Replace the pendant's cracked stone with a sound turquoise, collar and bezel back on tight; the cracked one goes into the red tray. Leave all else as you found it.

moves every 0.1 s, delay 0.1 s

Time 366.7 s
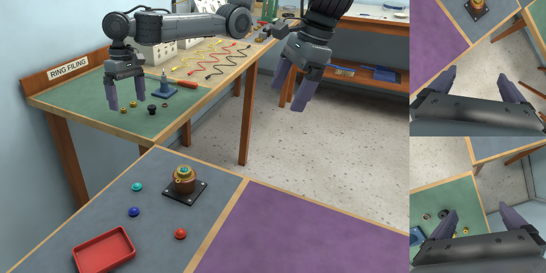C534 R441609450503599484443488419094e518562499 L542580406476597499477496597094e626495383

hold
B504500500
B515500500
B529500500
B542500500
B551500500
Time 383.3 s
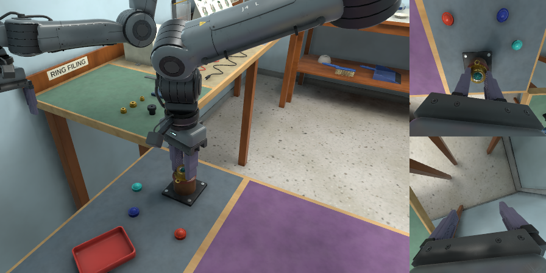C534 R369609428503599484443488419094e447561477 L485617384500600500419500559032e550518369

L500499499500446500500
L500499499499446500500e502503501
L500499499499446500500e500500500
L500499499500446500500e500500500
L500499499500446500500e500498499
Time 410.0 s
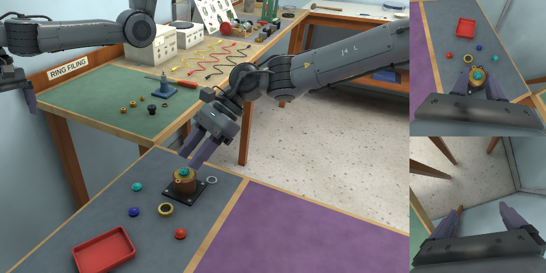C534 R369609428503599484443488419094e447562477 L485610384440570462447500585037e591530372

L498511498
L500507499
L500504500
hold
hold
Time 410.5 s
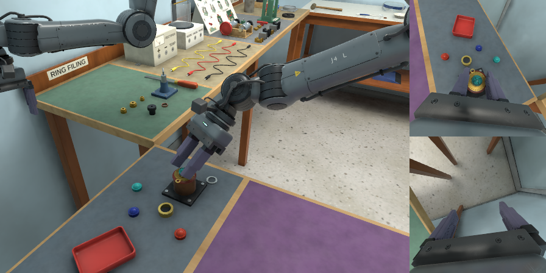C534 R369609428503599484443488419094e447562477 L483615383440570462447500585037e588532373

L501500500500500500475
hold
hold
hold
hold
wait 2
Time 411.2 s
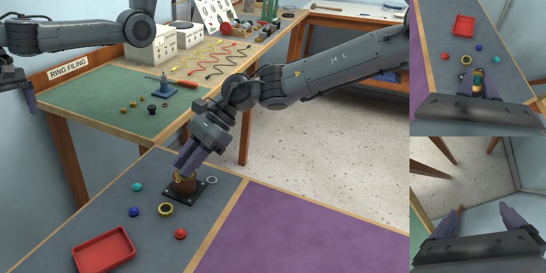C534 R369609428503599484443488419094e447562477 L483615383440570462447500585023e588532373

L498496498
L496492495
L488491484500499500500
L480493474
L473495467500498500500
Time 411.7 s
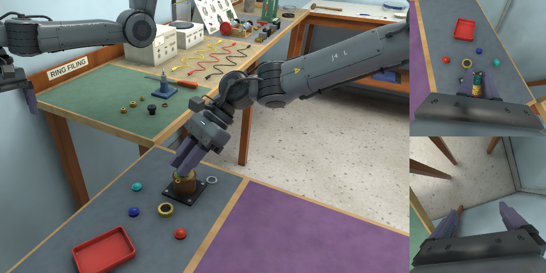C534 R369609428503599484443488419094e447562477 L482613381440570462446500584022e588531372

L471497463500497500500e478497496
L470498462500497500500
L470499462500497500500
L471501462500497500500
L471503462500497500500
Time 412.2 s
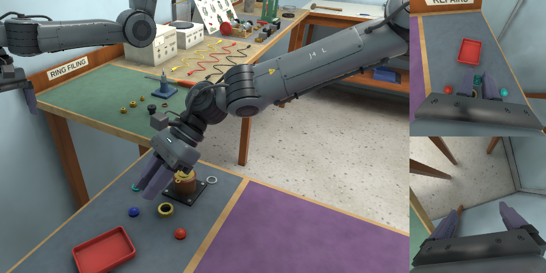C534 R369609428503599484443488419094e447562477 L466611362442570459443500582022e576530371

L472507464500497500500
L474511468500497500500
L480515475
L488518483500499500500
L495516492
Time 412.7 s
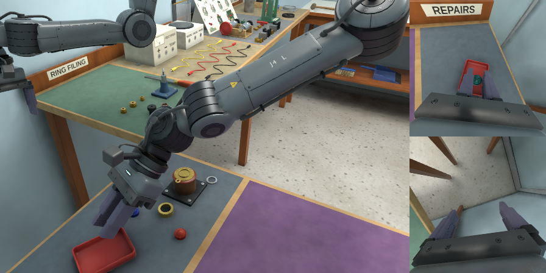C534 R369609428503599484443488419094e447562477 L450616341444570456438500578022e558531375

L498512498
L500506500
L500502500
hold
hold
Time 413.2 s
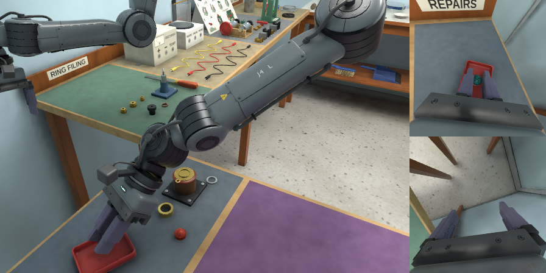C534 R369609428503599484443488419094e447561477 L448621339444570456438500578022e553533378

L498504499
L496508498
L497510499
L499510500
L500508500
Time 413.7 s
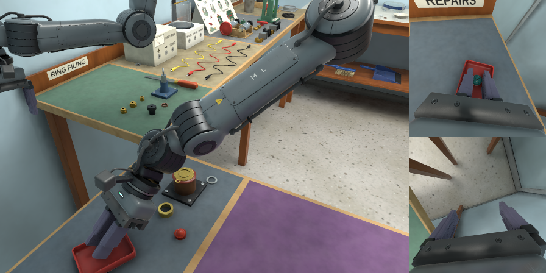C534 R369609428503599484443488419094e447562477 L447625338444570456438500578022e550535380

L500506501
L500503500
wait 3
L500500500500500500516
hold
hold
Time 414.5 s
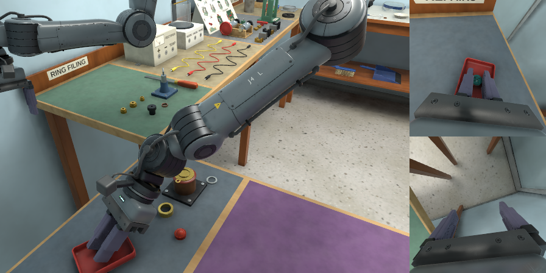C534 R369609428503599484443488419094e447562477 L447627338444570456438500578022e549536381

hold
L500499500
L500494501500499500500
L501488503500498500500
L503486516500496500500
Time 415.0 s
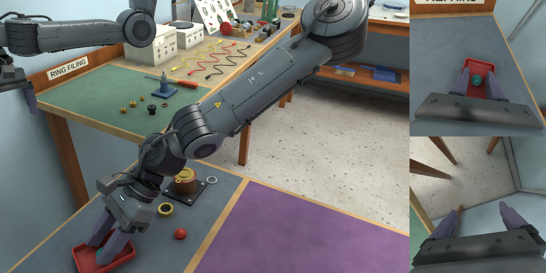C534 R369609428503599484443488419094e447562477 L447626338444570456437500578038e550535381

L505486531499493500500
L507491542499490501500
L508495546499488501500
L508498546499488501500
L507500546499488501500
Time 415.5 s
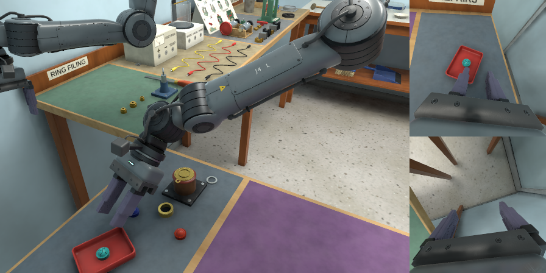C534 R369609428503599484443488419094e447561477 L450619355451569447426500567038e556538380

L507502545499488501500
L507503542499489501500
L506504534499492500500
L505505525499495500500
L503505515500497500500
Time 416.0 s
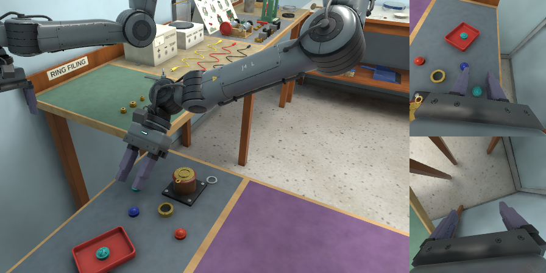C534 R369609428503599484443488419094e447561477 L454620379462568437414500551038e552543387

L501506507500498500500
L500504502
L500502501
L500501500
hold
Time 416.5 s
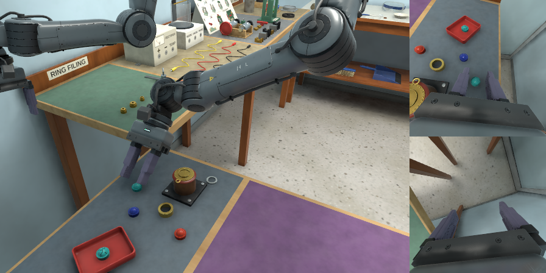C534 R369609428503599484443488419094e447561477 L455623383464567435412500548038e549544390

hold
L500503499
L500507499
L500509500
L500509500
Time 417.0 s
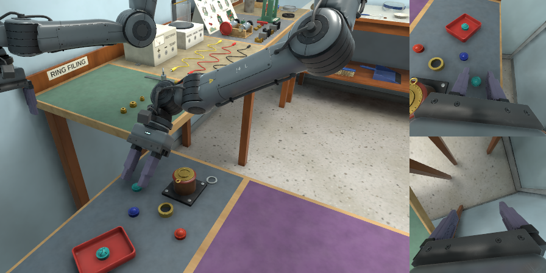C534 R369609428503599484443488419094e447562477 L455625383464567435412500548038e549545390

L501507500
L501505499
hold
hold
hold
L500500501500500500474
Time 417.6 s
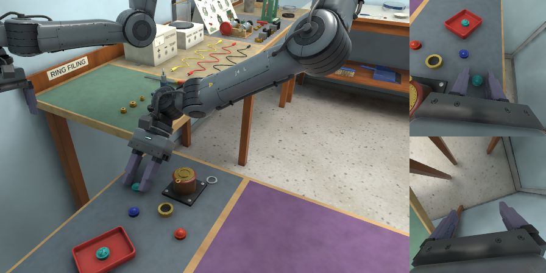C534 R369609428503599484443488419094e447561477 L455628383464567435412500548038e548545392

hold
hold
hold
hold
hold
L500497500500501500500
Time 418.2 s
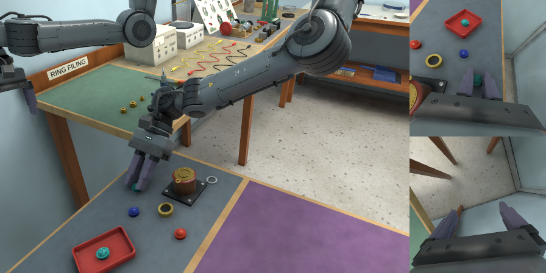C534 R369609428503599484443488419094e447561477 L455628383464567435412500548022e548545392

L500490500500502500500
L502479499500505500500
L506467499500510500500
L516464499500514500500
L527471500500517500500
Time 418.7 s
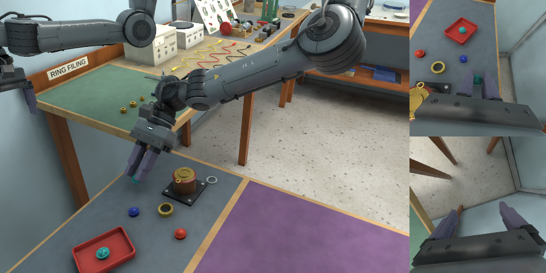C534 R369609428503599484443488419094e447561477 L456618383459567439417500556022e553541385

L535482500500518500500e540471468
L540492500500518500500
L539500500500516500500
L534504499500513500500e527480487
L525507500500509500500e524494496
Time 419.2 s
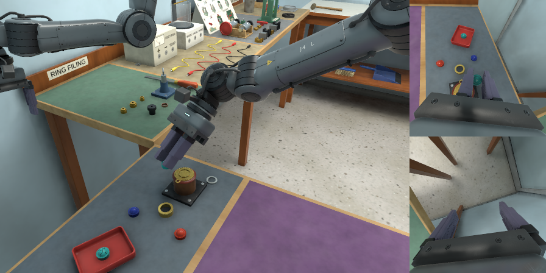C534 R369609428503599484443488419094e447561477 L473610383442567453437500578022e573525368

L514509500500505500500e516503502
L505507500e508505503
hold
hold
hold
